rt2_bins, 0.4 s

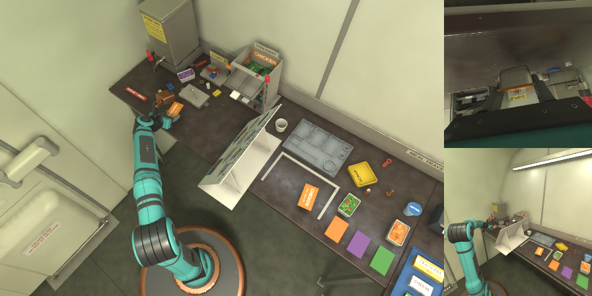R 621 390 936, 80 1 -60, -1 100 0, 56. Base. Camera 76 -260 2041, 39 27 -88, 46 -88 -6

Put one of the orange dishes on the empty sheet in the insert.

0 143 100 205 127 121 118 133 128 128 128
